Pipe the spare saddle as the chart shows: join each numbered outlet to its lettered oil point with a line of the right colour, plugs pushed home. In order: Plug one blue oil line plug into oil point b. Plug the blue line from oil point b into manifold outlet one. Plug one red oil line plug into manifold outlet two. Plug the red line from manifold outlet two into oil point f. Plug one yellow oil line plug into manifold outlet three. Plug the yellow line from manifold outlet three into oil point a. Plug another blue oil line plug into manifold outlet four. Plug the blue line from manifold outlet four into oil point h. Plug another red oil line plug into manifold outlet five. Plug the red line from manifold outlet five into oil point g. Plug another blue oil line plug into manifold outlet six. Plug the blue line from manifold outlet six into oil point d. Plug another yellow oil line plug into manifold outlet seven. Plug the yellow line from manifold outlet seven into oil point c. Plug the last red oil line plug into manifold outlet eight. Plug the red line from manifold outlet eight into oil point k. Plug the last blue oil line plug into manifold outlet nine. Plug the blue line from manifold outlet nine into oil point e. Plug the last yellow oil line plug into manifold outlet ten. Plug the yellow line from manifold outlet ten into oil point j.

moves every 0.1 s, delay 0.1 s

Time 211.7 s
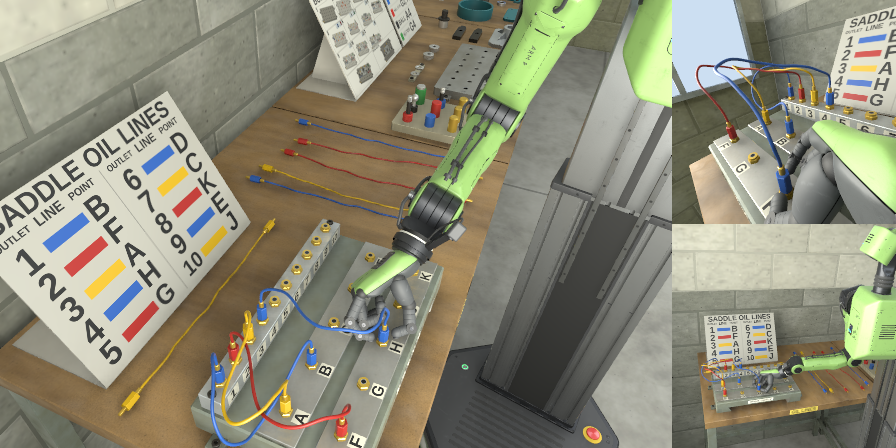C541 R522666371509573433402496483015t519526606i518568608m506544567r490541560e579624471

Rm500500505r500499504
R499496506m500499505r500500503
R499489518
R507487530500498500500m500500502
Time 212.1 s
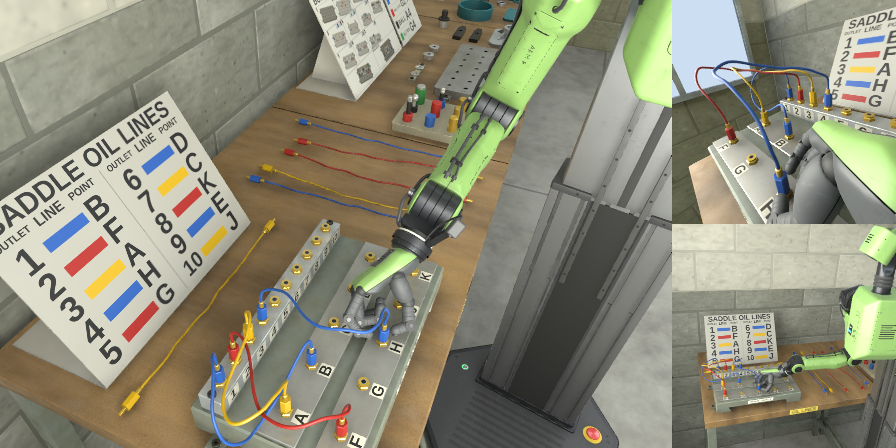C541 R522665372509573433402496483015t518526606i517568608m506543573r490540565e579624472

R520491538501495499500
R531496543501493499500
R536498545502490498500
R536497545502487498500
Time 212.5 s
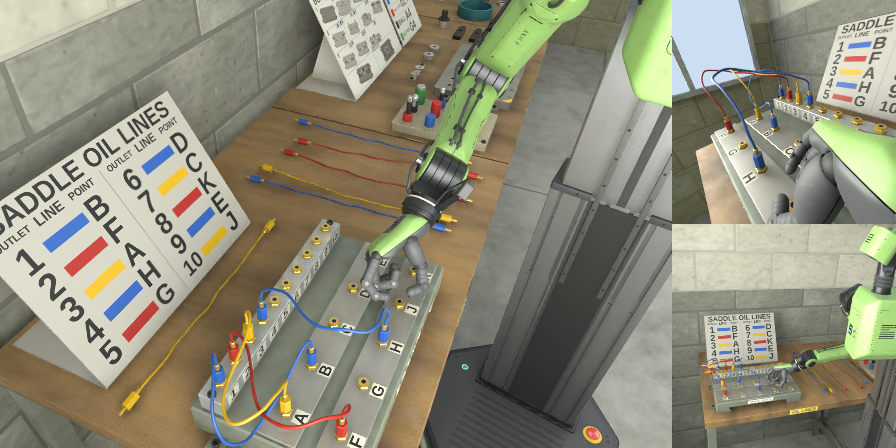C541 R531662389515574435403498475015t518526606i517568608m506544574r490540566e577614490

R533495542502484498500
R522492530500482501500
R505489512497481505500
R493489501496483508500
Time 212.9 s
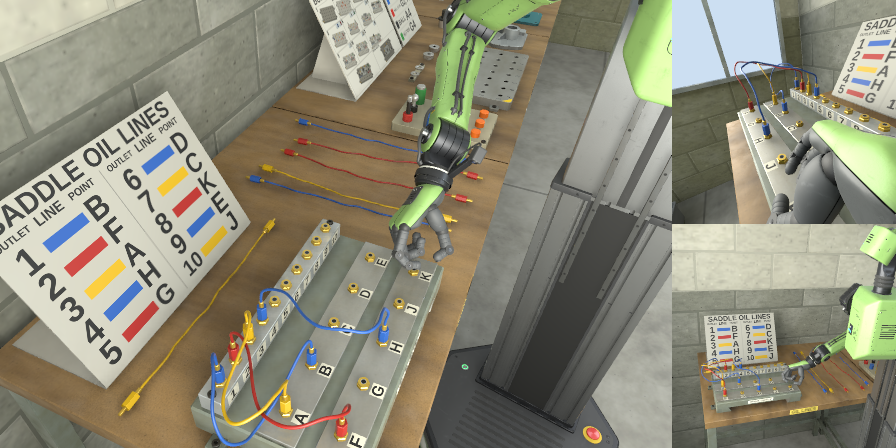C541 R543659404529575441412497453015t518526606i517568608m506544574r490540566e570595508

R490492498497486508500
R493495499498491506500
hold
hold
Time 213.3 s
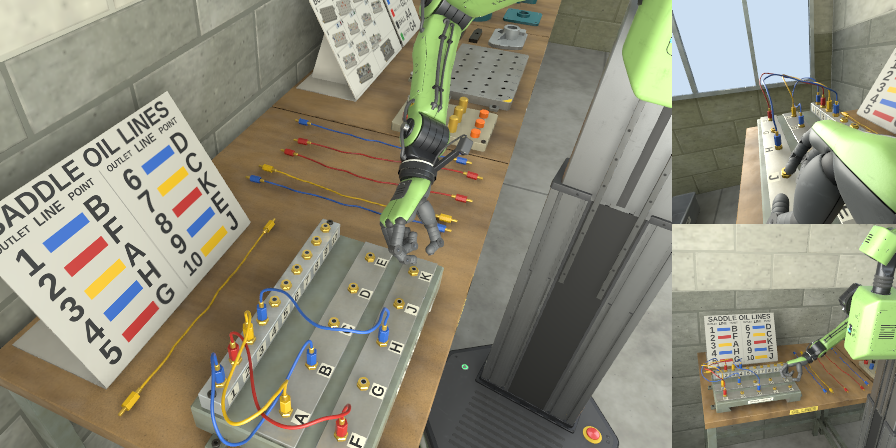C541 R540656403532576444422487438015t518526606i517568608m506544574r490540566e558588508

R500500500
R499500500500500500500
hold
R500500500
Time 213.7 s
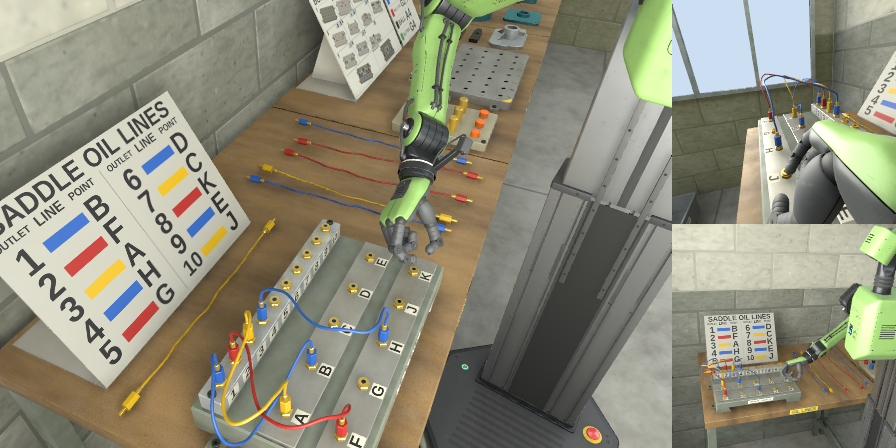C541 R540656404532576443422487438015t518526606i517568608m506544574r490540566e557588508

B500500496
B500500483
B500500466
B500500450
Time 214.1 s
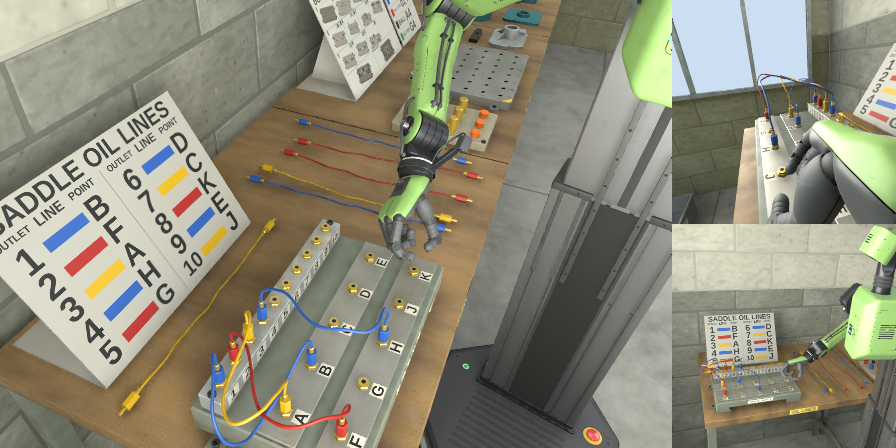C541 R539656406531576443420487441015t518526606i517568608m506544574r490540566e559588510

R500501501 B500500439
B500500433
B500500433
B500500439
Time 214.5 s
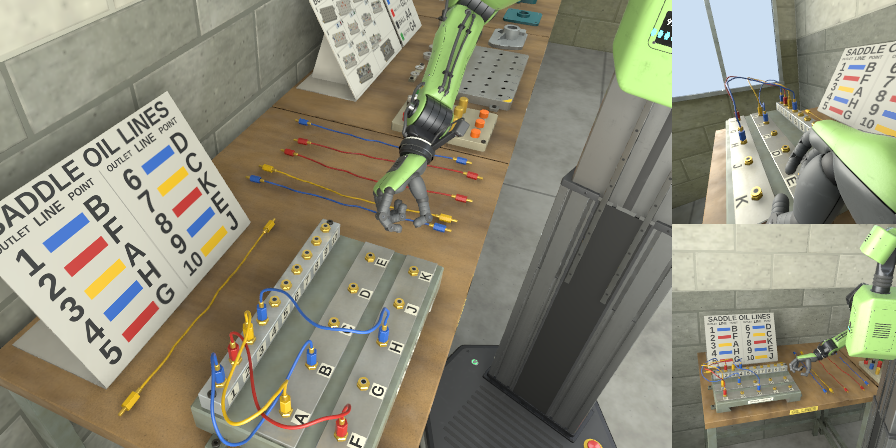C541 R536656424520576438411487456015t518526606i517568608m506544574r490540566e573588521

B500500450
B500500466
B500500484
R500499499
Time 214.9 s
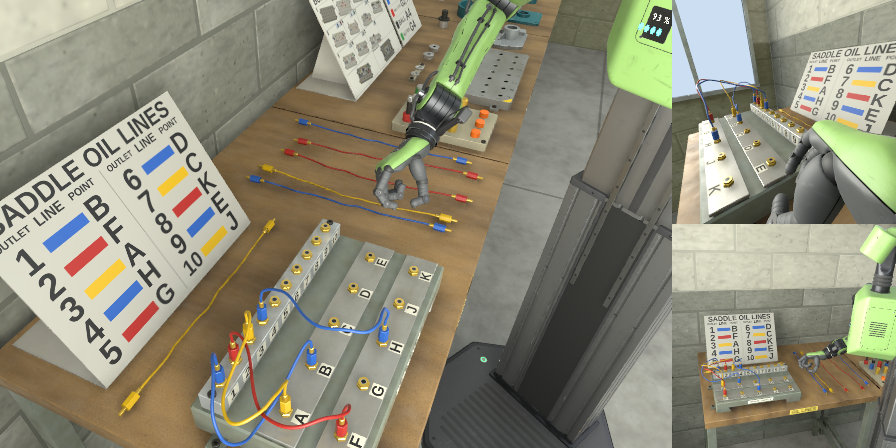C541 R536656437511576436406487469015t518526606i517568608m506544574r490540566e587588529

hold
hold
R500500500
hold
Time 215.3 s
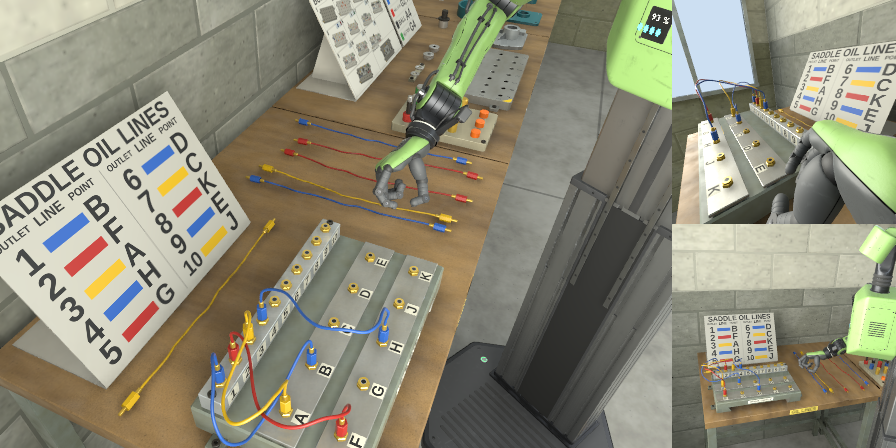C541 R536656436511576436406487468015t518526606i517568608m506544574r490540566e588588529

hold
R493505506503496504500
R486510513506492509500
R479513520509489512500
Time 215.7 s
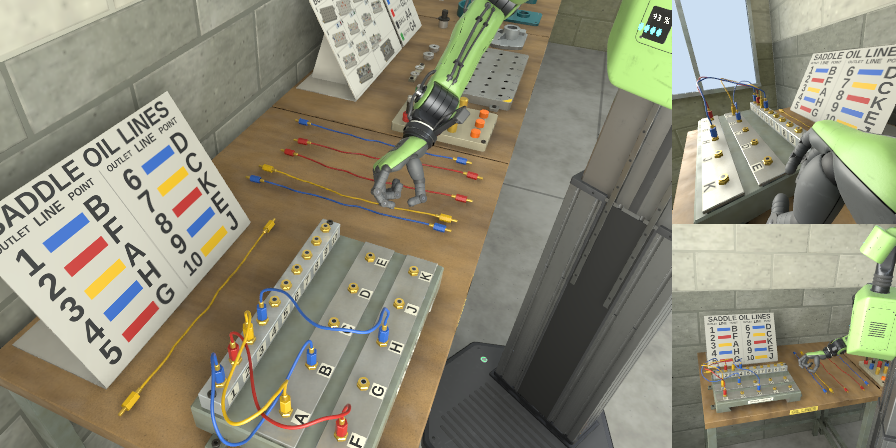C541 R534657438510578439408484464015t518526606i517568608m506544574r490540566e586587529

R476515525511488515500
R473516530513486517500
R471516534513486518500
R470514537514486518500
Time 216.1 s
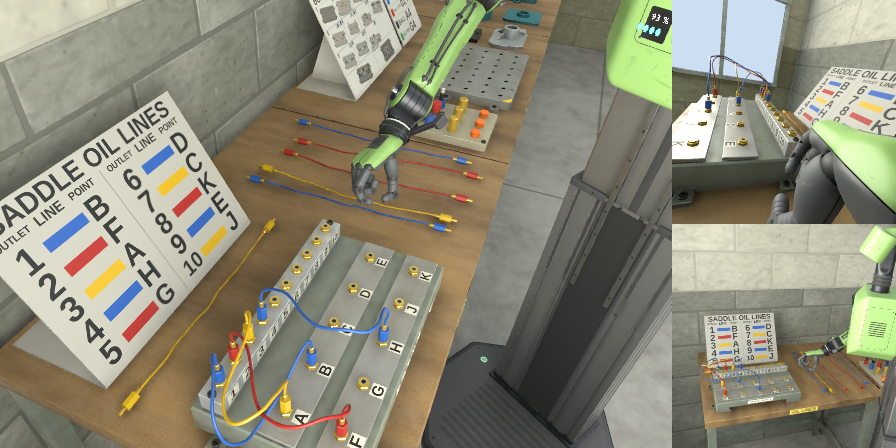C541 R523664450502589454422472444015t518526606i517568608m506544574r490540566e578584530

R469513540514486519500
R468512543515487519500
R469510545515488519500
R469508546516489519500
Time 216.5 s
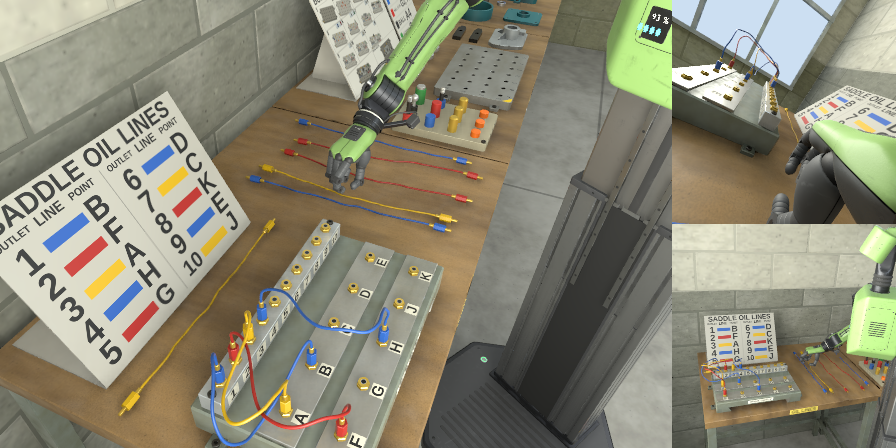C541 R509670469483594472444467424015t518526606i517568608m506544574r490540566e571581530

R470507547516490519500
R471506548516491519500
R472505548516492518500
R473503549517494518500
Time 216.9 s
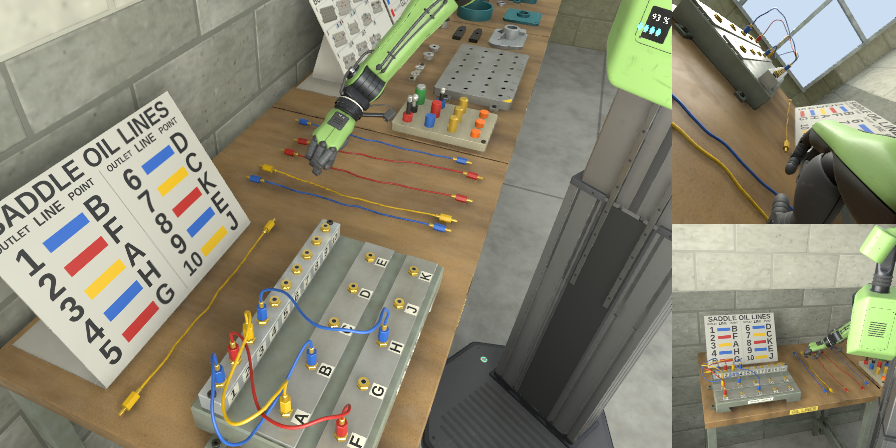C541 R495672490460591489465474410015t518526606i517568608m506544574r490540566e567580529

R474502549518495518500
R477502546517496516500
R481501541515498514500
R485501533513499511500
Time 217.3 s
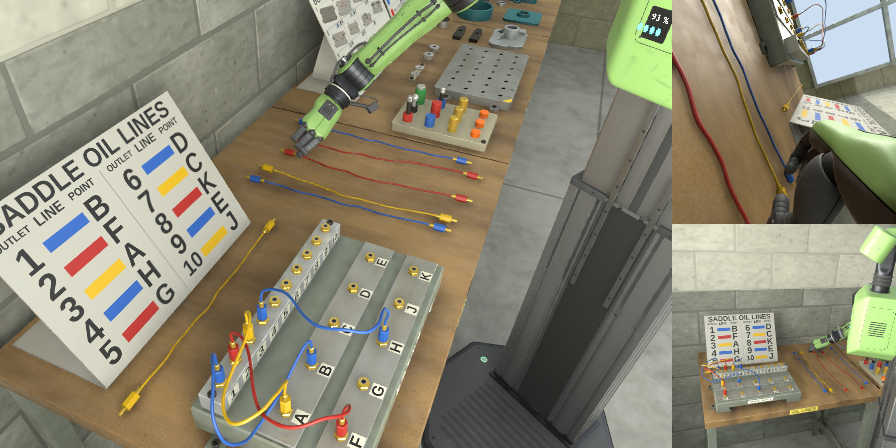C541 R484672511439579506477490403015t518526606i517568608m506544574r490540566e565582527

R488500525511500508500
R493500514506500505500
R498500505
hold
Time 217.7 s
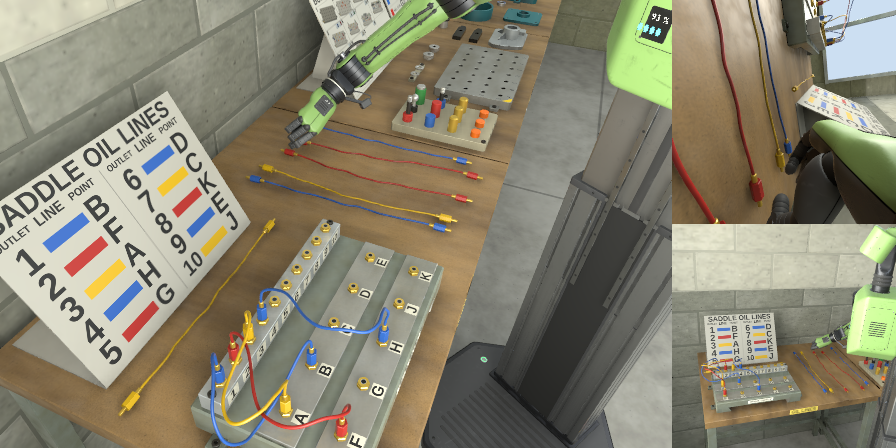C541 R479672520431571514479499402015t518526606i517568608m506544574r490540566e565585525

hold
R496506500501503503500
R492513501502506505500
R492518501502507506500
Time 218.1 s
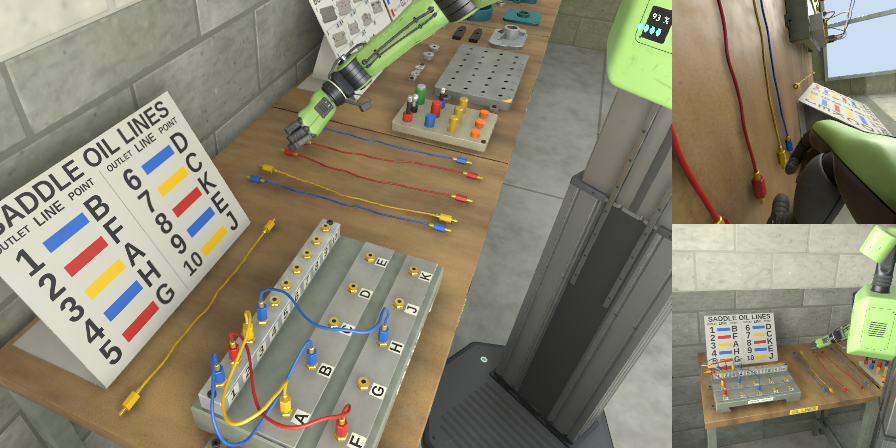C541 R478674521430569517476499403015t518526606i517568608m506544574r490540566e565587524

R493521500503507506500
R496519500502506505500
R499515499501504504500
R500508500
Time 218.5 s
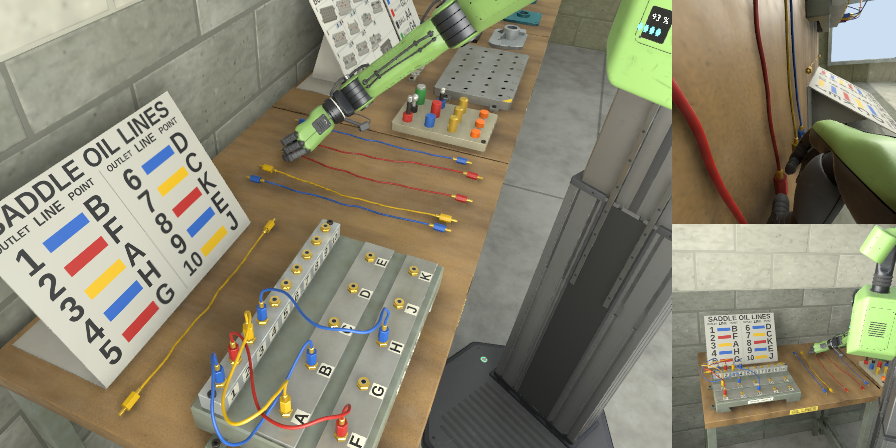C541 R476681521427563526467500406015t518526606i517568608m506544574r490540566e566597517

hold
R501502500
hold
Rt501504501i500496500
Ri500495500
hold
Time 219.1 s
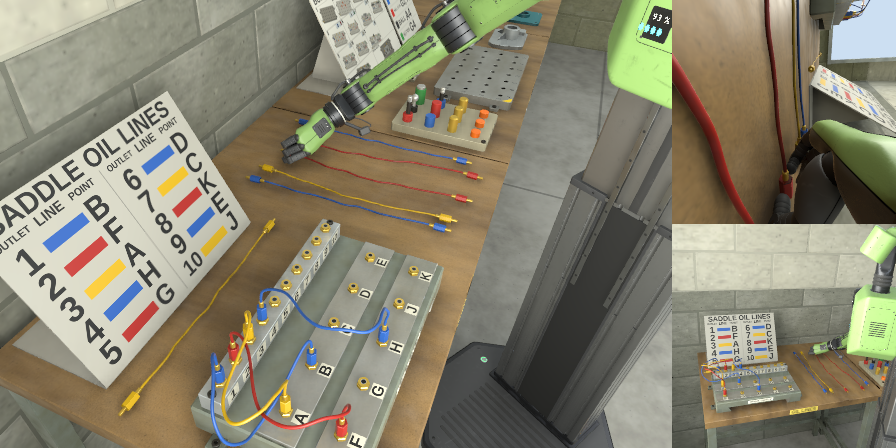C541 R476682521426562526466499406014t516527606i517567608m506544574r490540566e566600515

Rt501503500i500495500
Ri501495500
Ri501495500
Rt501502500i501495500
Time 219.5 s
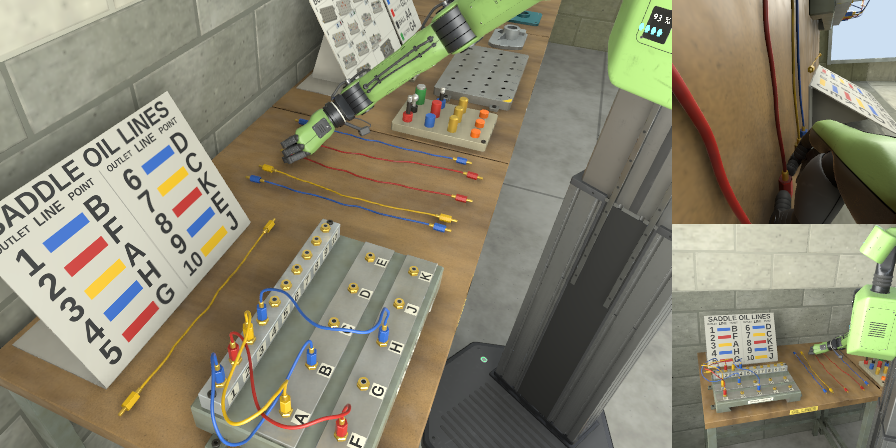C541 R476682521426562526466499406008t516531606i518564608m506544574r490540566e566600515

Rt501503500i501494500
hold
Rt501500500i500499499
Rt501506497i501493496m500500498r500500499
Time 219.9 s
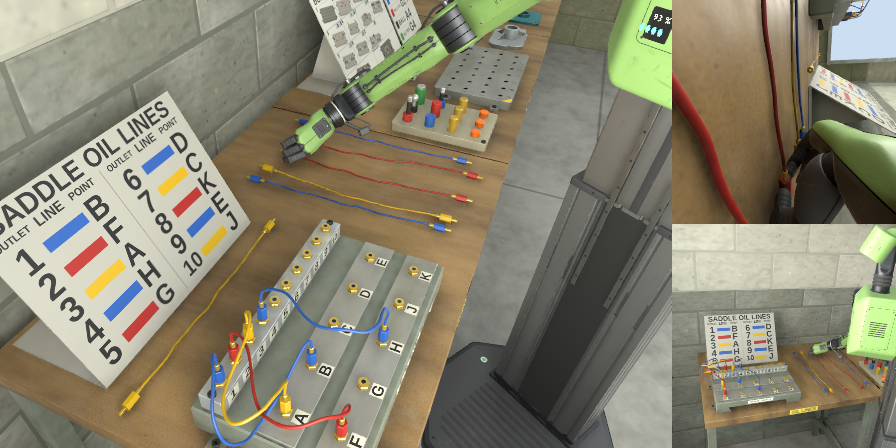C541 R476682520426561526466499406005t517532607i518561609m506544574r490540566e566600515

Rt502513493i503486492m500500497r500500497
Rt503518489i504481488m500500497
Ri504482489m500500497r500500497
Rt503519489i503481489m500500497r500500497
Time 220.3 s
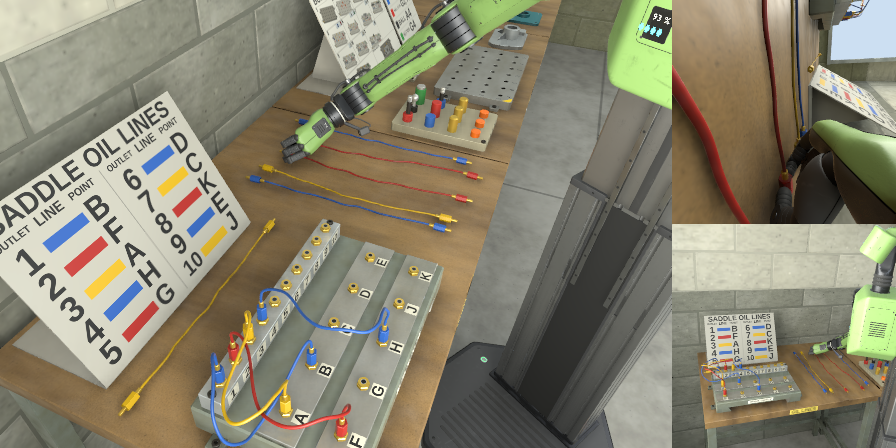C541 R475682521426562526466499406004t517533606i519560607m506544572r490540563e566600515

Rm500500497
Rm500500497r500500497
Rm500500497r500501497
R501503502
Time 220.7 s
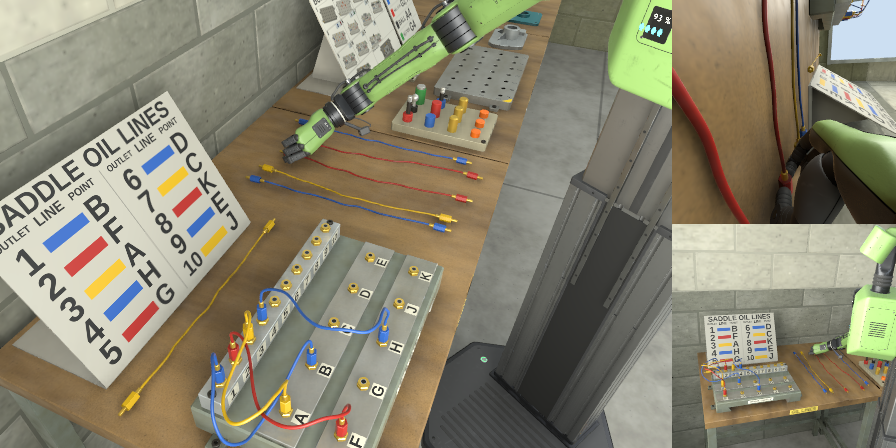C541 R476682521426561526466499406003t517534606i519560608m507544568r490540560e566600515

R502501502500500499500m500500497r500501498
R506491501500496496500
R507477498498492493500m500500497r500501498
R498461494493489494500
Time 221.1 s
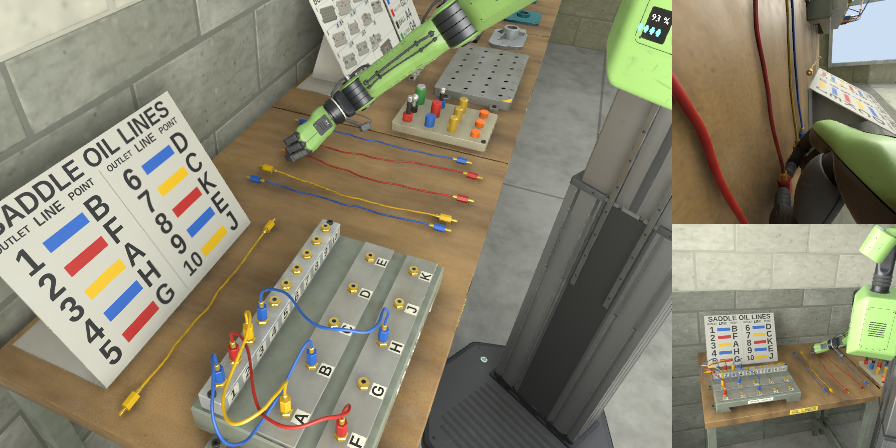C541 R477680521427564523470500405003t518533607i519559608m507544564r490541557e566597517

R489451491489488495500t502518489i503484491m500501498r500501499
R483445486486486496500t501520487i503483489r500501499
R482442481484485497500
R484442480485485496500
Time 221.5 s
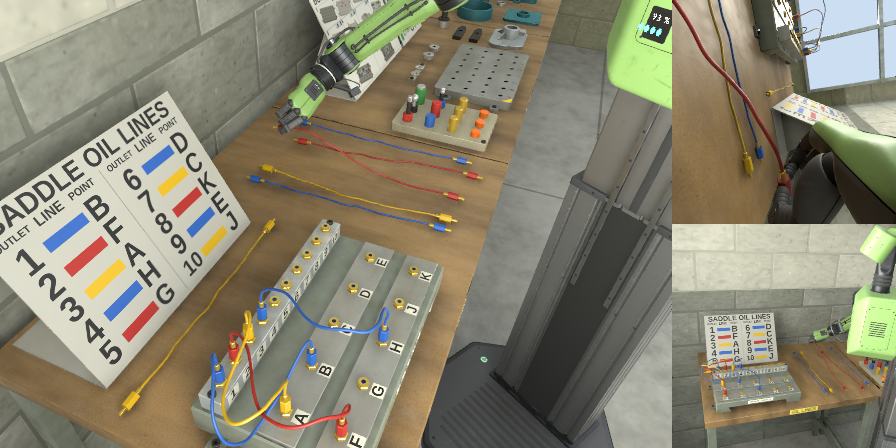C541 R472659515430571498487486402003t519534607i518558607m507545562r490543556e560582525

R485440480487485496500
R486440480489486495500
R486439478490487495500
R487441476492487495500
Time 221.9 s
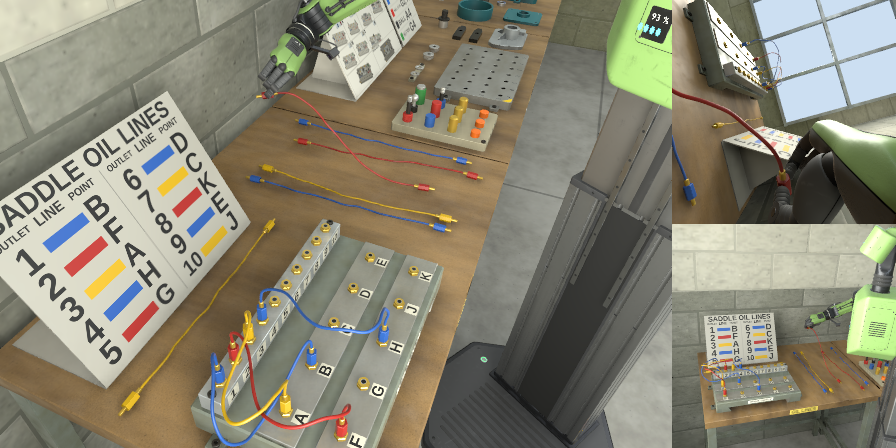C541 R466634506439573471506468405003t519534607i519558608m507545562r490543555e550569525

R488441475493488496500
R490443473494489496500
R491444470494490497500
R494447464494490498500t500517488i503485491
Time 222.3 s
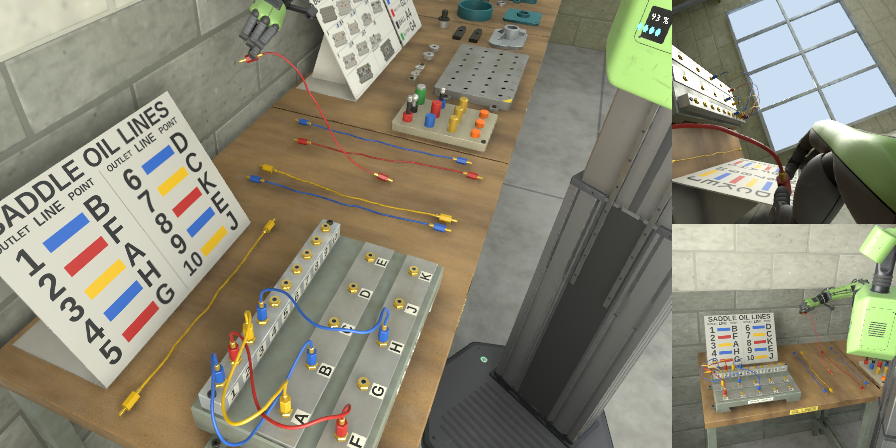C541 R461609494450574454520458411003t519534607i519558608m507545562r490543555e542557523

R497452459493490500500t500514490i502488493
R505461453491489500500t499510493i501492496
R515472449489487500500
R526484449487486499500t500511493i502490495
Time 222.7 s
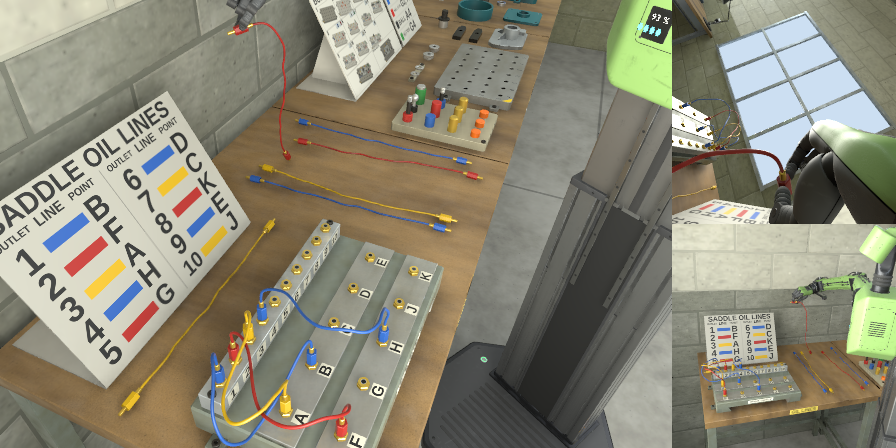C541 R462590475460568439533448421003t518534606i518559608m507545562r490543555e538549520

R535492451486485496500t501513492i502488494
R541498455486484493500t502515490i503486492
R546500458486484491500t502517489i503485491
R549502461486484490500t502519488i504483489
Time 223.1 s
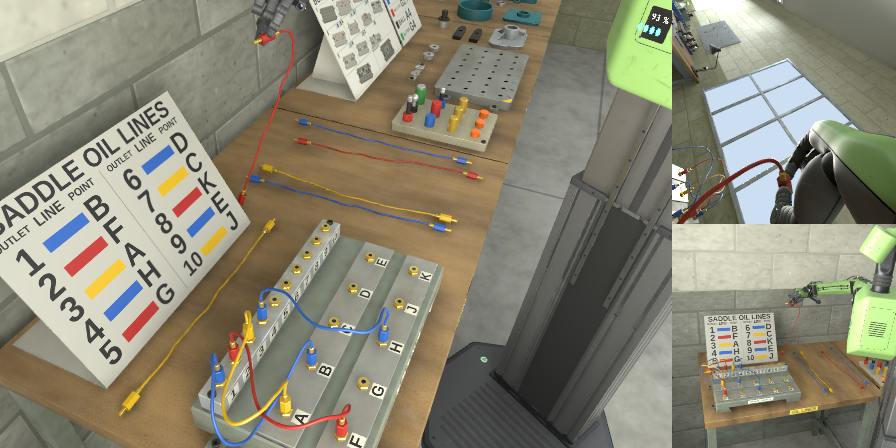C541 R477586454480557420544432441003t517534606i518559608m507545562r490543555e539554521

R550503462486485488500
R550505462485488486500t502521487i503481489
R549507462485491485500i504481489
R545512459484497483500
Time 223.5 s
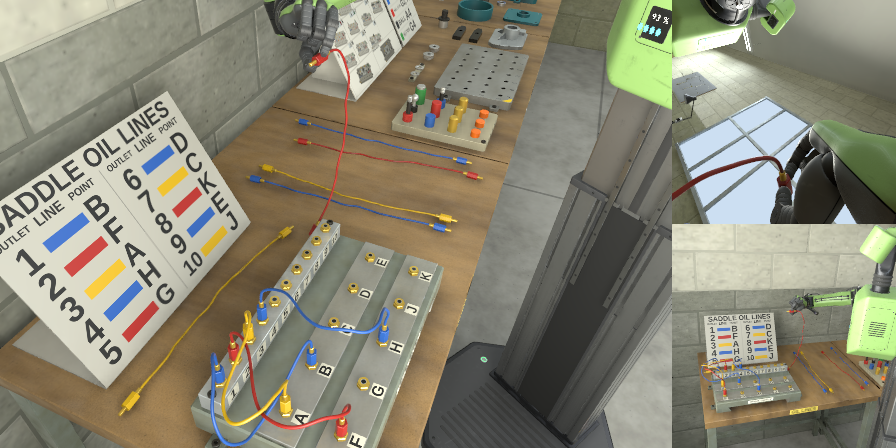C541 R500587437506539408539414466003t517534607i519559608m507545562r490543555e543567521

R538516457484504480500
R524520459487512479500
R509523463491517479500
R497525468494520479500
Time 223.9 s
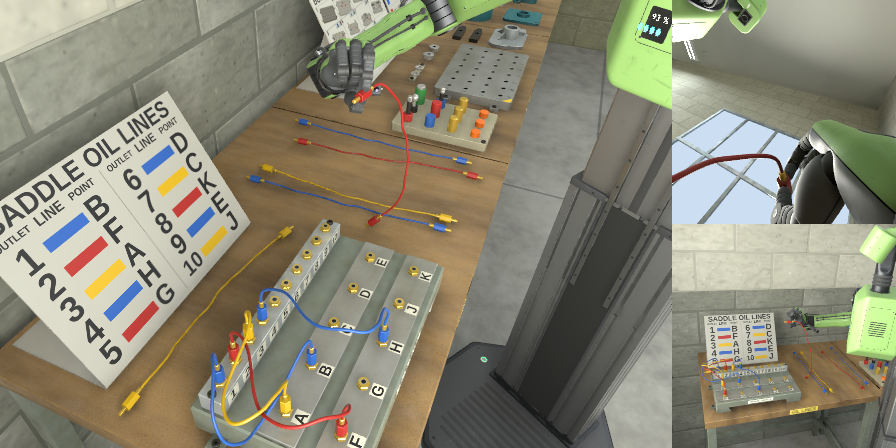C541 R513593419506517402511402484002t517534607i518558609m507545562r490543555e555591516

R490527472497520478500
R485529475499520477500
R482530477501520476500
R479532479502518475500
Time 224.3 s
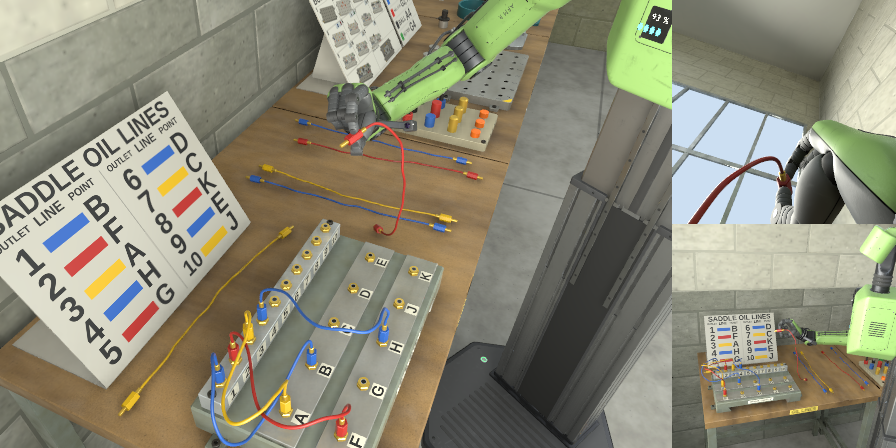C541 R508604407483514403475404491002t517534607i518558609m507545562r490543555e570610506

R478533481502517475500
R477534481502516474500
R477533481503515474500
R478533482503514473500
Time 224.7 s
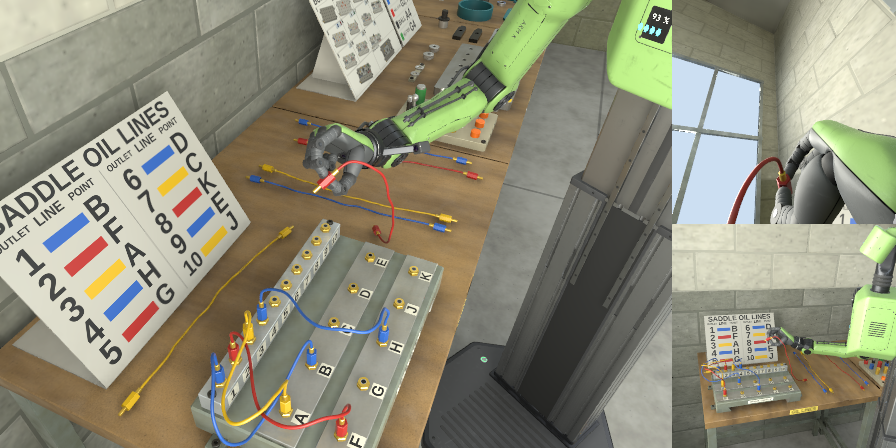C541 R498617399467525409440420499002t517534607i518558609m507545562r490543555e580621493

R478534482503513473500
R479534482503512472500
R480533482504511472500
R481532483505510473500
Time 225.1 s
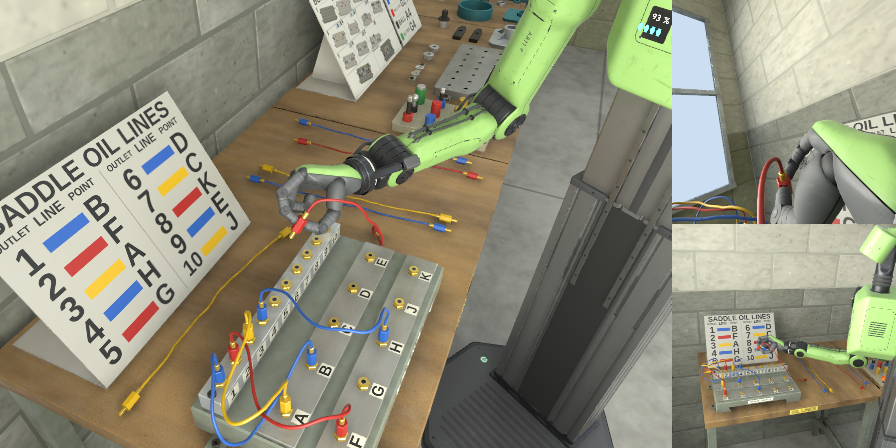C541 R489632392465543417414450510002t517534607i518558609m507545562r490543555e583627478

R482531484505510473500
R485528486506509474500
R488525489506508477500
R491520492505506481500
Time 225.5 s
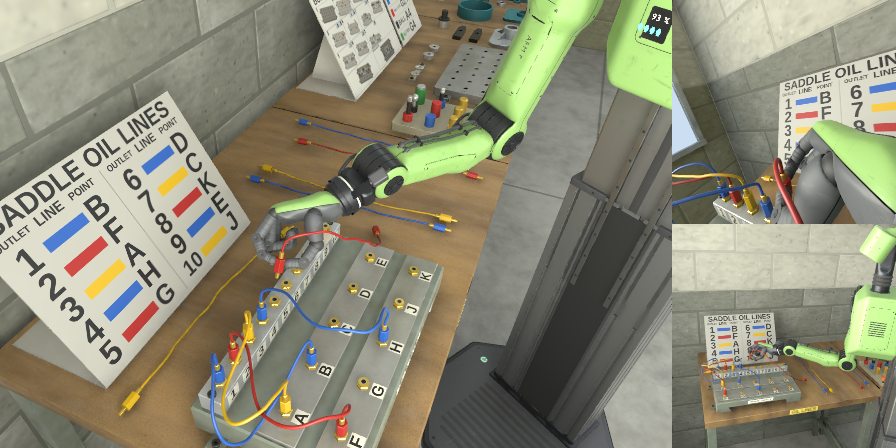C541 R482646386475561425403484520002t517534607i518558609m507545562r490543555e578628463

R493514494505504486500
R496506497503502492500
Rt503519488i504483489
R500500501t502515492i503485491
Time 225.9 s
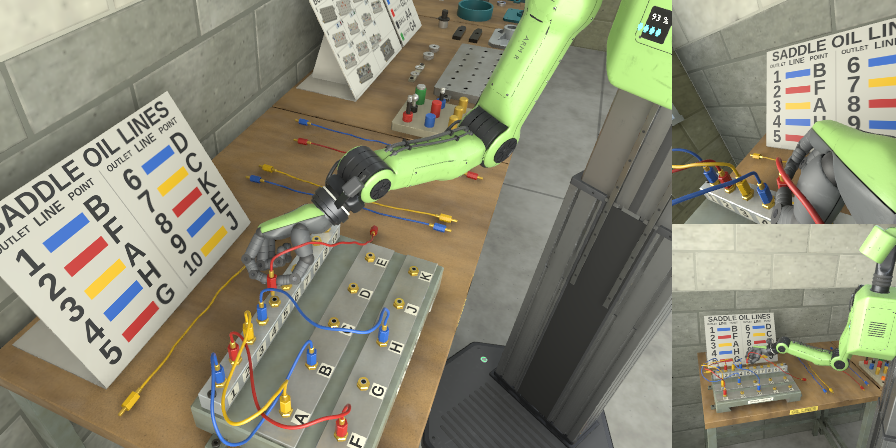C541 R480651384482568429403500525002t517534607i518558609m507545562r490543555e573628456

R500499501500500500500t502510495i502489494
hold
hold
hold
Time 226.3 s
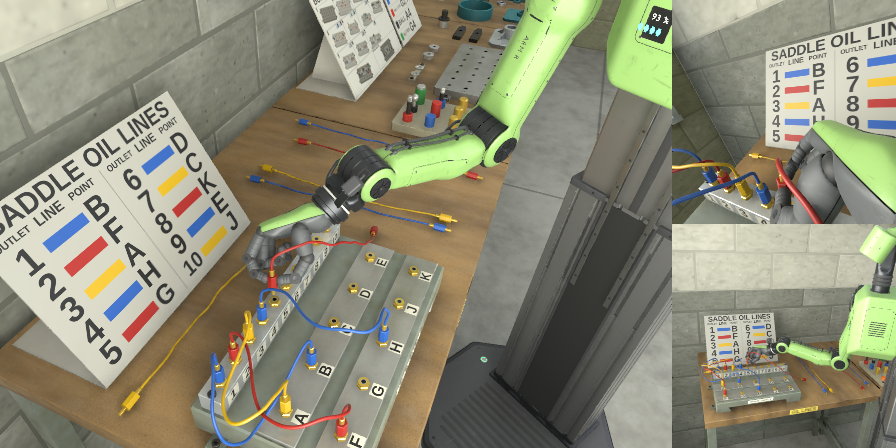C541 R480651384482568429403500525003t517534607i518558609m507545562r490543555e572628456

hold
R500500500
hold
R500501499502499500500
R500504499507496501500
R500506499511494501500t501512494i502489494
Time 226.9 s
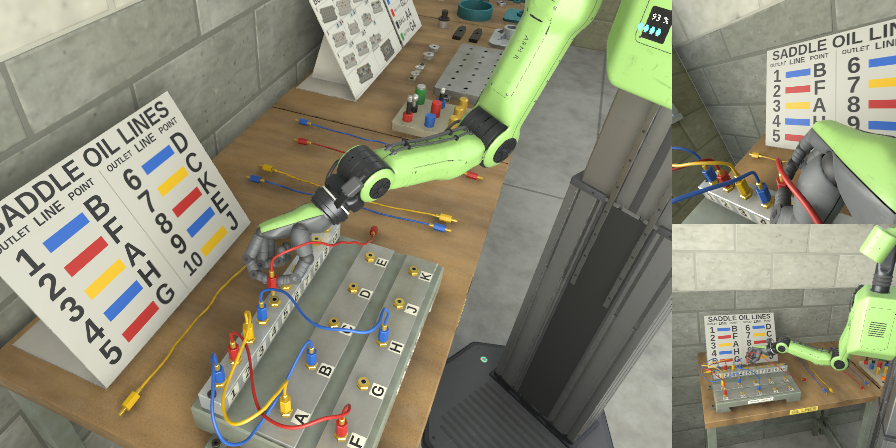C541 R480651384483570431403499524003t517533607i518558609m507545562r490543555e572628455

R501507499508496500500
R501506499
R500506500
R500507501
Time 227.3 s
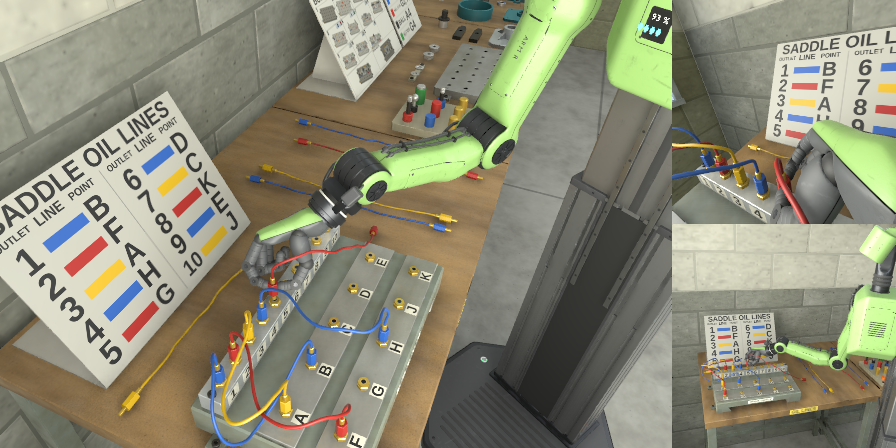C541 R480654384486576436402497519003t517534607i518558609m507545562r490543555e571627454

R501508501
R501510501500499500500t501513493i502488493
R501511501t502515492i503486492
R501511501t502517490i504484490
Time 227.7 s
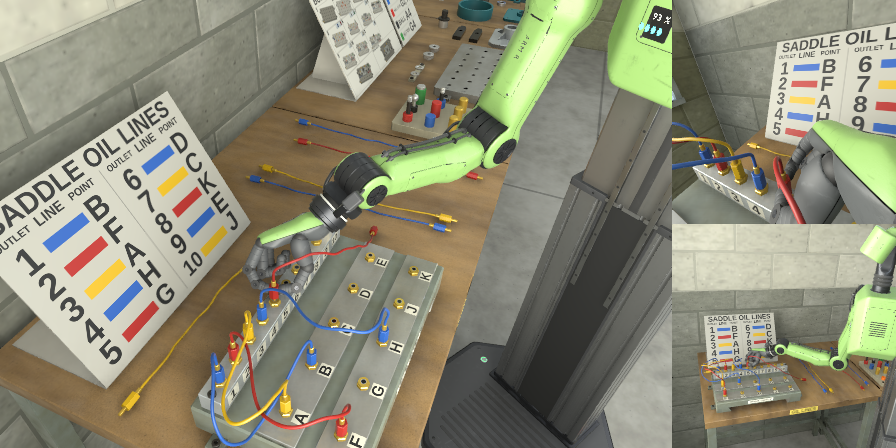C541 R480656384485575436402496518003t518533607i518558608m507545562r490543555e571627454

R502512501t502519489i504483489
R502513501t501521488i504481487
R502514501t501523487i505479486
R502515501
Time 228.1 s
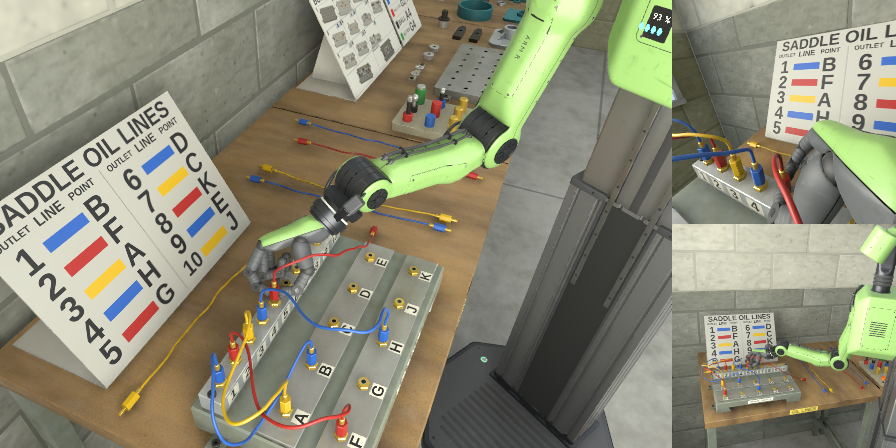C541 R481658384485575436402495518003t519534606i519558608m507545562r490543555e572627454

R502517502
R503515502t500522487i505479485
R503516502
R502514502
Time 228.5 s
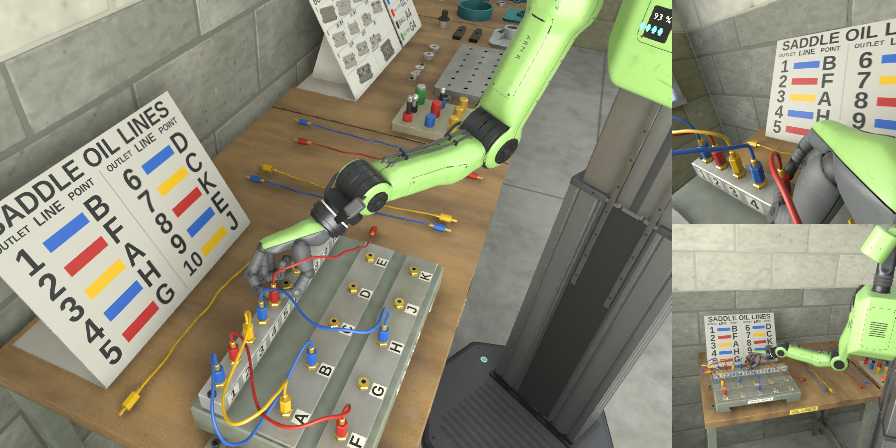C541 R481659384484575435402495518002t520534606i518559608m507545562r490543555e572627454

R501508501
R499503500
R499500499
R499499499
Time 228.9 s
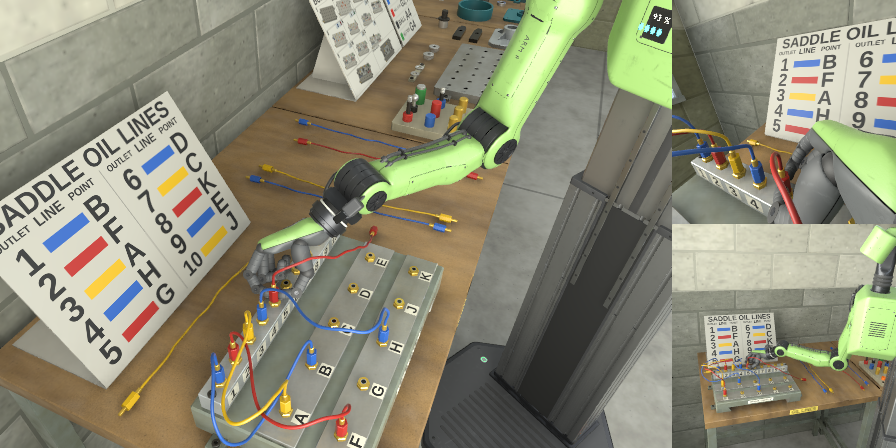C541 R481659384486576436402496518002t520534607i518558608m507545562r490543555e572628454

R500503500t501522486
R501507501
R502512501
R502514502
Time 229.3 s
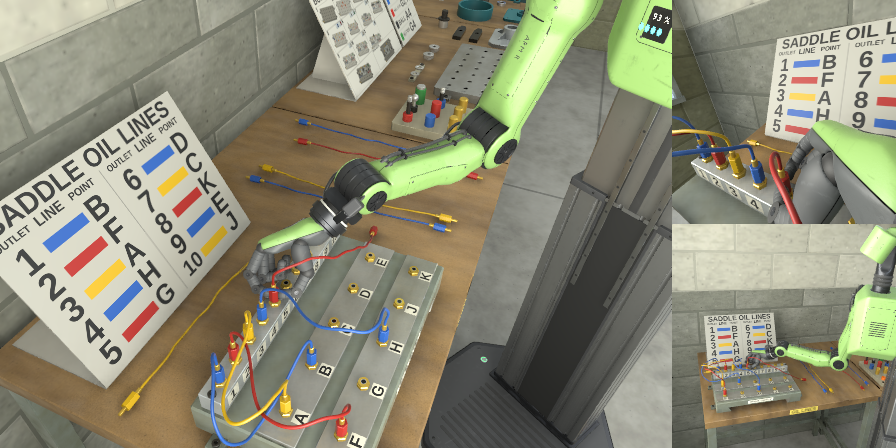C541 R481659384485575436402496518002t520534606i518558608m507545562r490543555e572627454

R501509501
R500504500
hold
R500504500
